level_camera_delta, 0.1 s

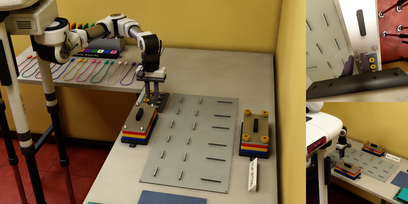R -35 821 1437, 0 100 -1, -97 0 23, 21. Base. Camera 929, -2 51 86, 100 4 0

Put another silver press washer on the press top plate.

R500506500500500500490 B500500500
